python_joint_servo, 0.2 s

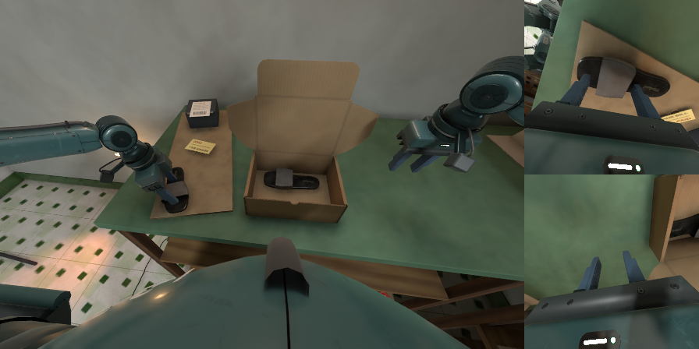R joints 87 66 -81 113 83 -89 47, 453 -300 162, 20 0 -98, 1 100 0, 40. L joints 95 68 -113 110 91 -62 -27, 425 296 43, 8 -19 -98, 92 40 0, 74. Torso joints 408. Base. Head 5 48. Camera 108 7 484, 67 6 -74, 9 -100 0
right.servo_j([1.526, 1.153, -1.410, 1.979, 1.448, -1.550, 0.828])
right.gripper.move(0.040)
left.servo_j([1.663, 1.195, -1.969, 1.920, 1.589, -1.079, -0.463])
left.gripper.move(0.074)
torso.move(0.408)
base.move(0.000, 0.000, 0.000)
head.move(0.088, 0.839)

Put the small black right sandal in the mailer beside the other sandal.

left.servo_j([1.648, 1.191, -1.972, 1.917, 1.577, -1.064, -0.460])
